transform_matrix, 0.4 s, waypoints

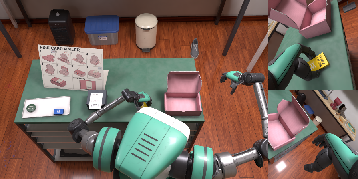R 561 -337 1082, -1 0 -100, 81 59 -1, 75, tips 15 1 124, 21 92 126, 4 92 126, -13 93 122, -28 94 108. L 469 113 855, 0 1 -100, -66 75 0, 40, tips 15 -16 124, 24 -70 126, 6 -71 125, -10 -41 58, -21 -40 52. Base. Camera -303 -19 2237, 53 14 -83, 21 -98 -2
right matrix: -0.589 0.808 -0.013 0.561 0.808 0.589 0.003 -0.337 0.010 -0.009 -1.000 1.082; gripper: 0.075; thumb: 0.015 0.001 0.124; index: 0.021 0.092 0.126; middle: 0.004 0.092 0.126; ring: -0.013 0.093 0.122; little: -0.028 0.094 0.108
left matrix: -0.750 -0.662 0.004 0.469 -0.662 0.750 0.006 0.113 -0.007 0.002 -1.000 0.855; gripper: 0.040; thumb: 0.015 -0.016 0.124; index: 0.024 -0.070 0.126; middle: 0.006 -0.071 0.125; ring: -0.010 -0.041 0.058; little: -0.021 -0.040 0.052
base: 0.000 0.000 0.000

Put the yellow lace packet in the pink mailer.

right matrix: -0.589 0.808 -0.013 0.562 0.808 0.589 0.003 -0.337 0.010 -0.009 -1.000 1.082
left matrix: -0.750 -0.662 -0.002 0.468 -0.662 0.750 0.010 0.115 -0.005 0.009 -1.000 0.903; gripper: 0.025; thumb: 0.017 -0.028 0.122; index: 0.023 -0.061 0.124; middle: 0.006 -0.067 0.124; ring: -0.010 -0.042 0.056
